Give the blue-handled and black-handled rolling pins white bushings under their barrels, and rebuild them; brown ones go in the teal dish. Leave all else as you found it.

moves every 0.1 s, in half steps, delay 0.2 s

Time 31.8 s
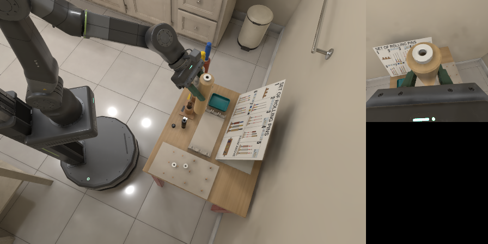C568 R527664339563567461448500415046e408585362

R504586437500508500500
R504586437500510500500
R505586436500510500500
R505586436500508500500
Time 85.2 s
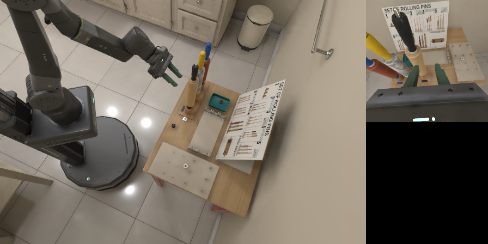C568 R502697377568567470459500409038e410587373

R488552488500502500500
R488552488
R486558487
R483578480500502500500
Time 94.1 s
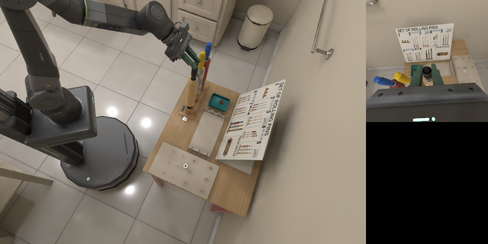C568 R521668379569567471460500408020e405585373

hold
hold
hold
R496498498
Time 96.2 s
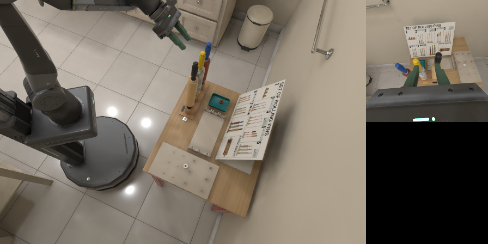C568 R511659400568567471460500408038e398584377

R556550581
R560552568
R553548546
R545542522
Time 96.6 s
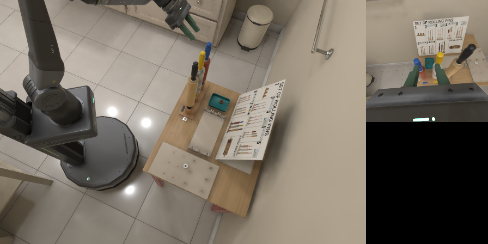C568 R523669418568568470460500408038e413593391

R544542497
R549544482
R541538480
R527526486
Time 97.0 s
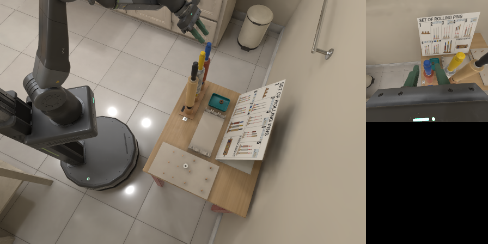C568 R534679420568567470460500408038e423599396

R511510492
hold
hold
hold
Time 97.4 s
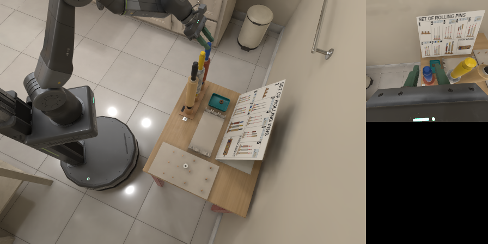C568 R537683418568567471460500408038e427602396

hold
R498498499500500500462
hold
hold
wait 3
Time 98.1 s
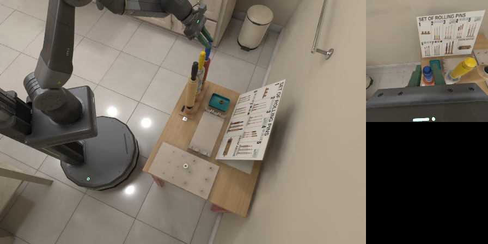C568 R537683418568567471460500408020e427602396

R494498499499500497500
R486498502498500495500
R482496505498500495500
R482492505
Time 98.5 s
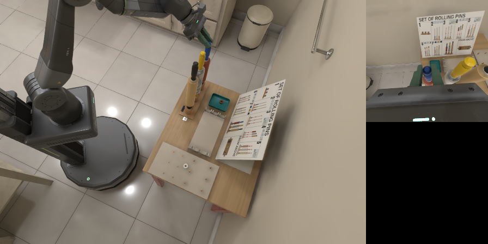C568 R536683418569566470460500408020e426601397

R487484503499500497500
R490472502500500500500
R491466500503500504500
R496468498503500504500
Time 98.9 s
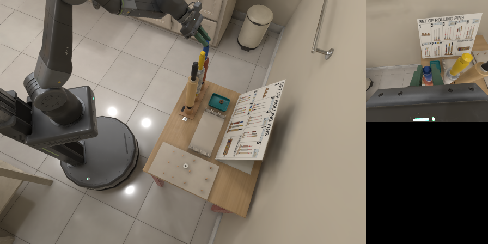C568 R534680419570565470460500408020e424600396

R502478496502500505500
R501490498501500503500
hold
hold
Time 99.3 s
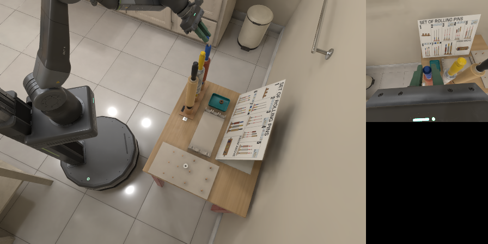C568 R534676419568567471460500408020e422599395

hold
hold
hold
R500496496
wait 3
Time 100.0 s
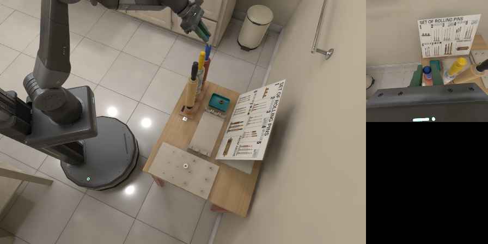C568 R534676419568567471460500408020e422598395

R487508491
R472522480
R456542463
R447562449500502500500
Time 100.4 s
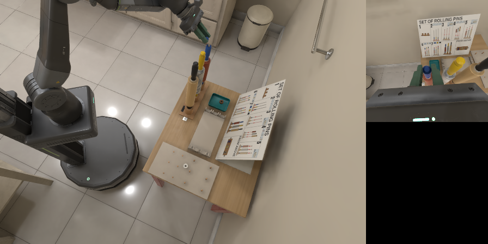C568 R531678417568567471461500408020e421597394

R446576442
R448582439500504500500
R453584437
R456586436501502503500
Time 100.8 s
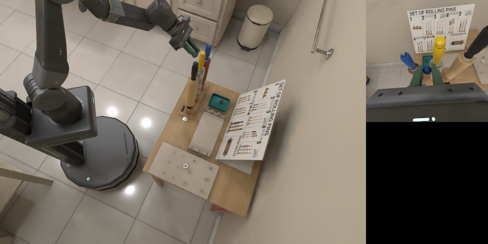C568 R520693406568566469459500409020e420596390

R460586436501502503500
R464586433500504500500
R467586430
R469584431502502501500
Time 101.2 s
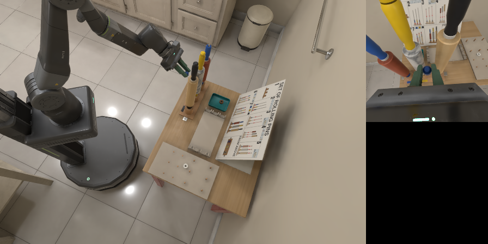C568 R512712392567567468457500410020e427598387

R470584430502502501500
R473586429500504500500
R475586428
R479586429500502500500
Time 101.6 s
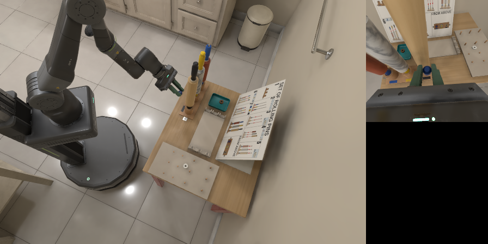C568 R505731377566567467455500411020e441606380

R481586430
R482588433500502500500
R483590440
R488590452500502500500
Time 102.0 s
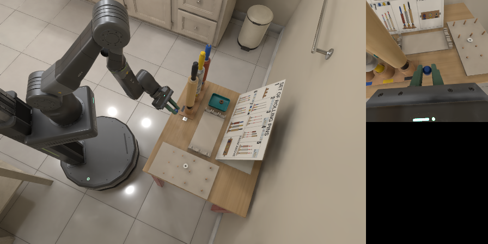C568 R501750362566567466454500411020e457621369

R494582472
R495570491
R497548501
R497528501
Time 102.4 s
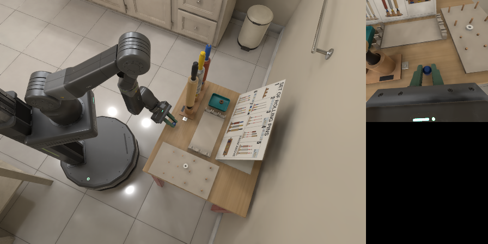C568 R500768356565567465453500412020e469639362

R499512502
R500502500
hold
hold
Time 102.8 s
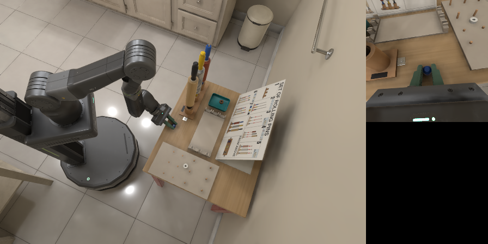C568 R500772356566567465453500412020e471643363

R500500500
hold
hold
hold
R498498499
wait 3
R499498502500500500518
hold
hold
R498498499
hold
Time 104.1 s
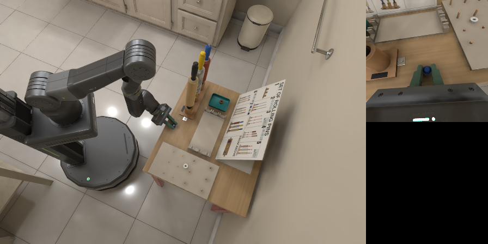C568 R500772356565567465453500412020e470642363

hold
R496498503
R488490507
R476476513
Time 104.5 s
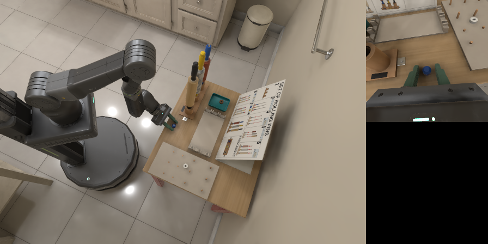C568 R499771356565567465453500412038e470642363

R455456523
R443442534500500500506
R446432551
R457430566
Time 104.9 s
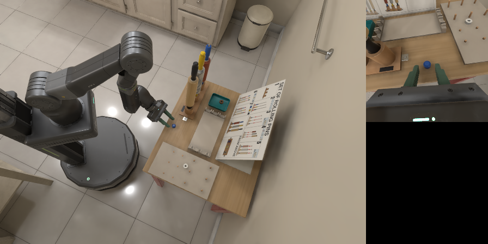C568 R491763361565567465453500412038e466634369

R467430573500498500500
R476428577
R484426577500498500500
R493424579500498500500
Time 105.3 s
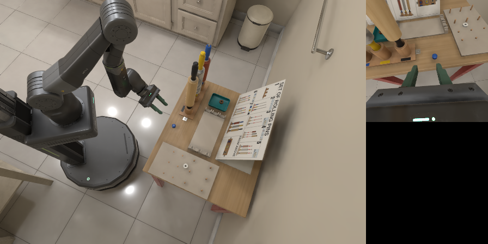C568 R484748376566567466454500411044e451618386

R501422576500498500500
R510420574500498500500
R519418570500498500500
R528418565501498498500
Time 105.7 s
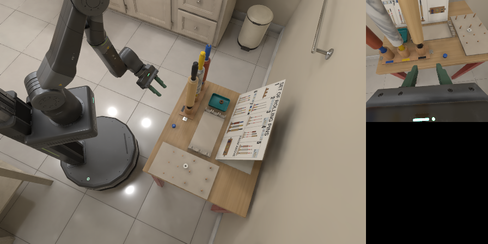C568 R485731393566567467455500410044e431604396

R537418561501498498500
R544420555500498500500
R551420550500498500500
R558422546498498499500
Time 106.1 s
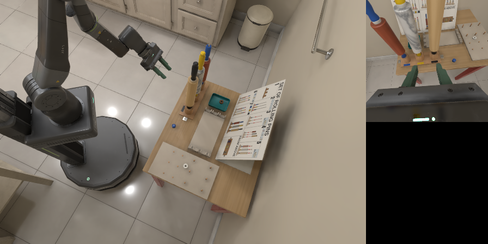C568 R493714406567567468457500410044e418597396

R564424542498496499500
R570426539
R575428533
R578434527501498498500
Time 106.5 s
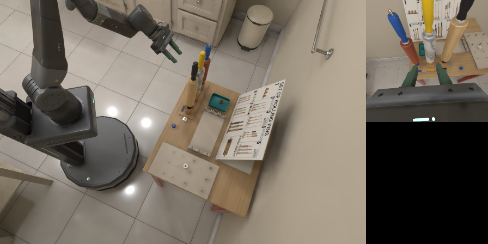C568 R507698416567567469459500409044e415595396

R581442522
R576456517
R563482504498498499500
R553508492
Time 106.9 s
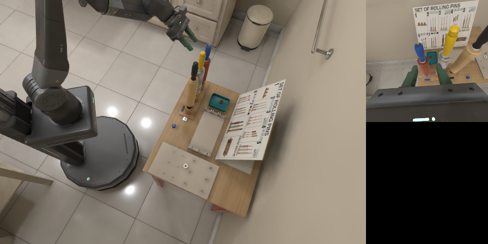C568 R524686421568567470459500409044e420598397

R551530483501498498500
R548544479
R536538482
R522524486
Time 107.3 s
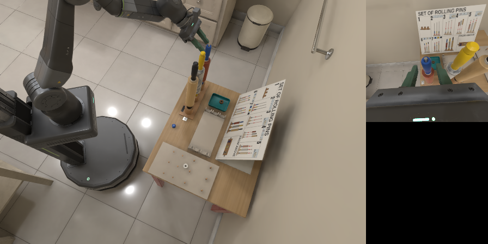C568 R535691419568567471461500408044e428604398

R510508494
hold
hold
R496498498500500500460
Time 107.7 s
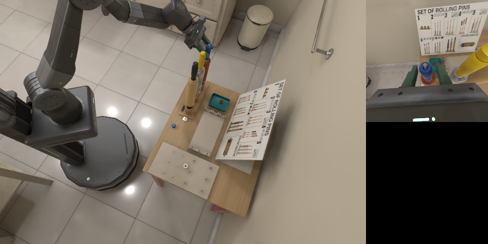C568 R539695417568567471461500408044e431606398

R498498499500500500460
R499498497500500500460
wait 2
R498498499500500500472
hold
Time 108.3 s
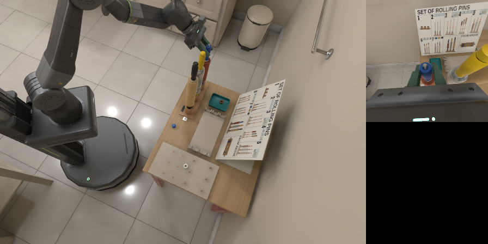C568 R539695417568567471461500408024e431606398

R498490499
R496476498
R496450498
R499426497
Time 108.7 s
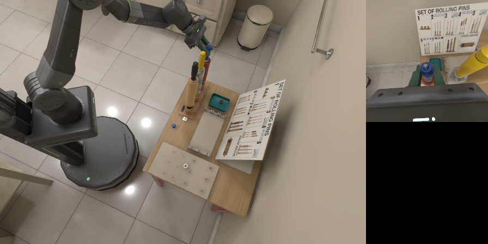C568 R539693417568567471461500408024e431605398

R499410497
R498406499
R498420499
R498446499
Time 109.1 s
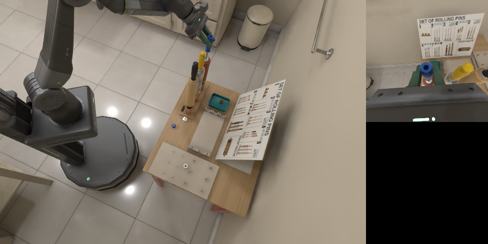C568 R539675417568567471461500408024e425600395

R499472497
R499488497
hold
hold
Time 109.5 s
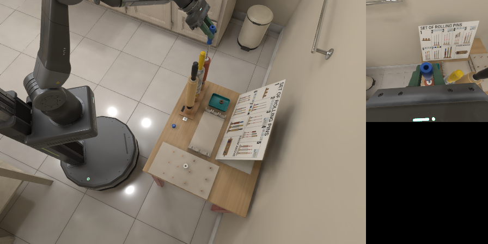C568 R539668417568567471461500408024e423598394

R495498497
R483496489
R468498480
R443508461500502500500
R426524446
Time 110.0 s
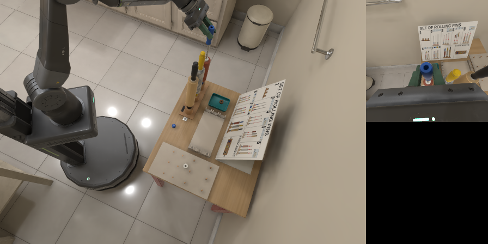C568 R535668415568567471461500408024e420596392

R423542435500502500500
R430558434
R439572434502504501500
R445578435
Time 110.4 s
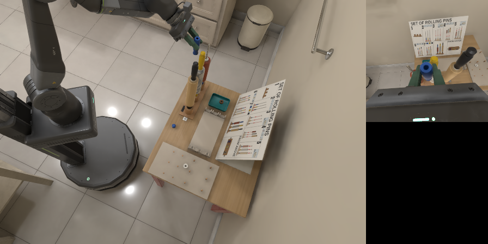C568 R520676403568567470460500409024e411590385

R454580435500502500500
R460582431500502500500
R467586430499504502500
R474582431
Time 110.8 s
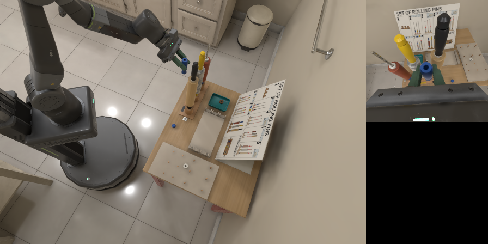C568 R510694389568567469458500409024e413589380

R483568443500502500500
R488552456
R491542464
R492544462500502500500
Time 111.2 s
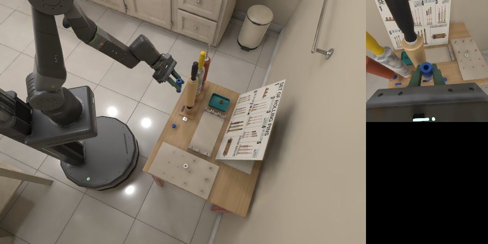C568 R506709377567567467456500410024e422593377

R494560448
R498576432500502500500
R501586425502502501500
R505586427
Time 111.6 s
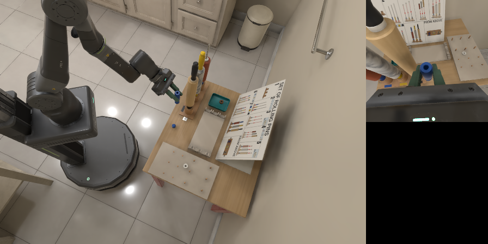C568 R504722366566567466455500411024e434599370

R506586429500502500500
R508586433
R509588444500502500500
R509588455
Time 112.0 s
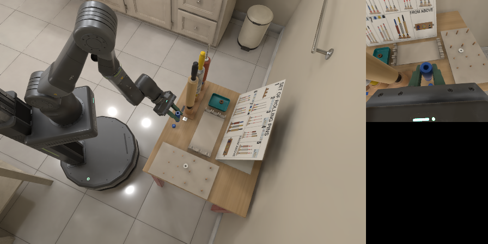C568 R506741351566567466454500411024e451613357

R503580475
R499566493
R497544501
R497526501
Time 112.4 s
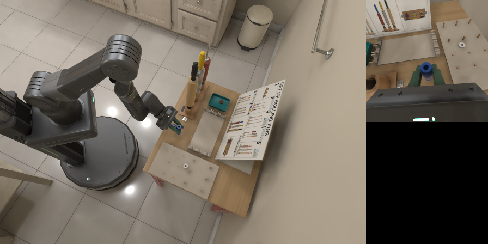C568 R507759344565567465453500412024e463629350

R497510501
hold
hold
R500498500500500500500
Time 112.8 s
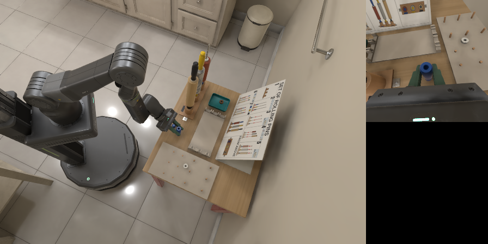C568 R507762344566567465453500412024e465632350

hold
hold
R497498501
R497498501500500500520
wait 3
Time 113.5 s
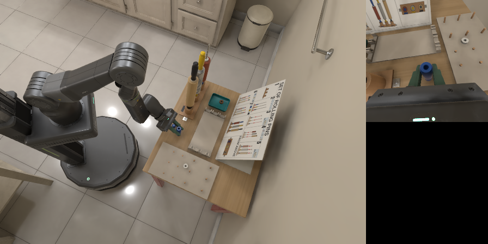C568 R507762344566567465453500412024e465632350

R497498501
R488492505
R477482511
R462466519
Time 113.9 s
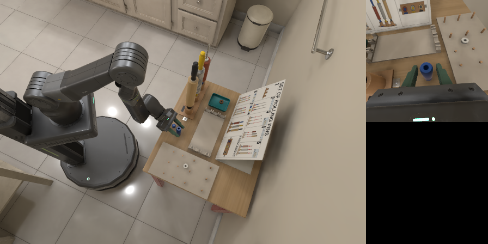C568 R507762344566567465453500412044e465632351

R451450527500500500522
R458448535
R475456541
R493456559500498500500
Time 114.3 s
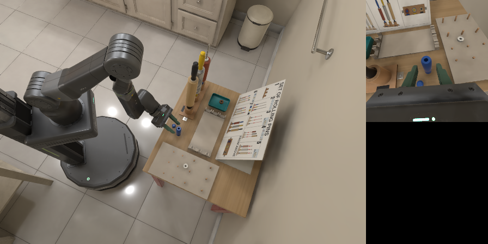C568 R499753349566567465453500412044e459623356

R503446580
R508440593500498500500
R511438597500498500500
R515440596500496500500
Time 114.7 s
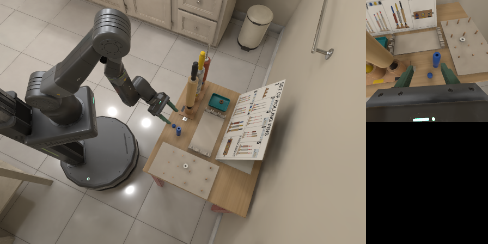C568 R498743363566567466454500411066e450613372

R517442597500496500500
R520444595
R525446595500498500500
R529450595500496500500
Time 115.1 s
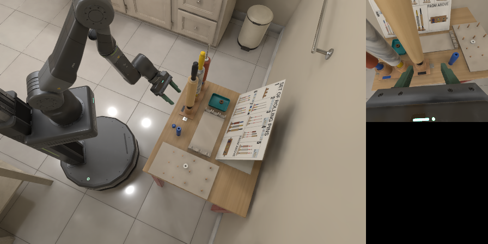C568 R502731384566567468456500410066e437605387

R536452594501496498500
R544458591
R552464590500498500500
R558474582500496500500
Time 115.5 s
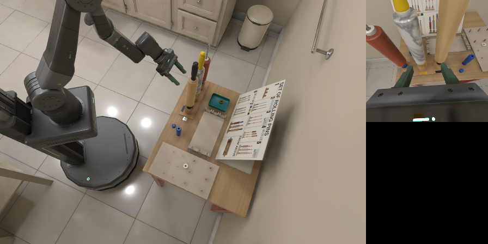C568 R510720405567567469458500409066e430605398

R564486569
R564508538
R557530506
R555544483501498498500
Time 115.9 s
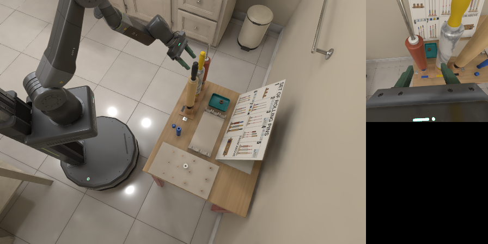C568 R523716422568567470460500408066e434611405

R554550475
R545544477
R530530484
R515514492
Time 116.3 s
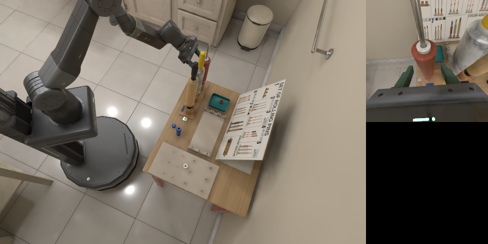C568 R535726419568567471460500408066e444621405

hold
R499498497500500500500
hold
hold
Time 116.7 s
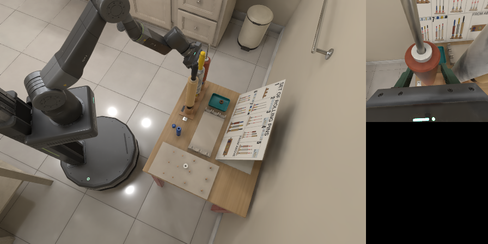C568 R539729417568567471460500408066e446623404

R498498499
R500498500500500500460
R500498500500500500460
R500498500500500500460
R498498499
R498498499500500500460
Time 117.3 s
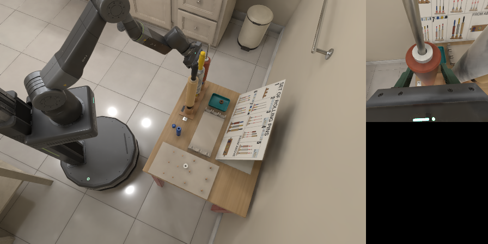C568 R539729417568567471460500408056e446623405

R498498499500500500490
R498496499500500500490
R496482498500500500490
R499460497
R499426497
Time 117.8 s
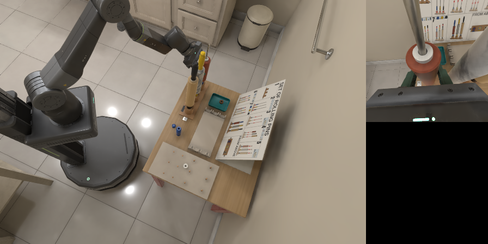C568 R539729418568567471460500408045e445622404

R498398499
R496384498
R498384499
R498384499
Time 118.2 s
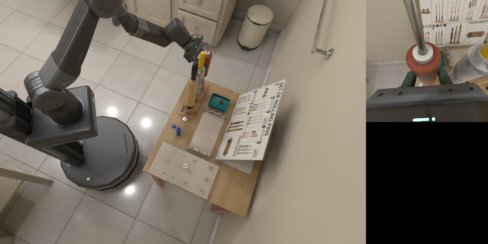C568 R539712417568567471461500408045e437612401

R498382499
R499380497
R499382497
R499386497
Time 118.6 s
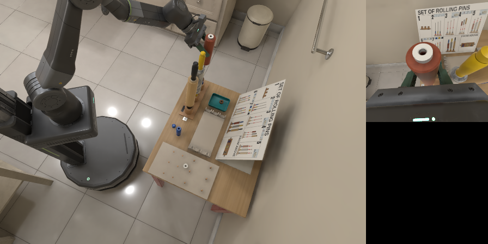C568 R539687418568567471461500408045e428602396

R498394499
R498418499
R498446499
R499472497
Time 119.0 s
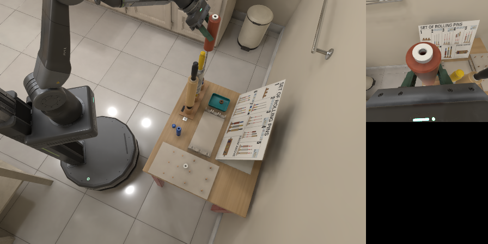C568 R539664417568567471461500408045e422597393

hold
hold
hold
R485500490
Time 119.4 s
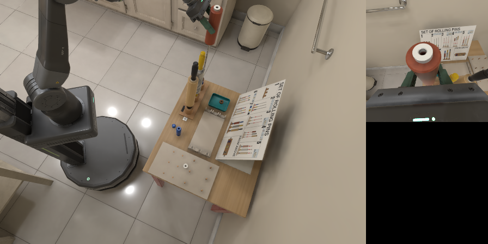C568 R539659417568567471461500408045e421597393

R465504481
R439514466501502498500
R422526450500504500500
R417542442500506500500
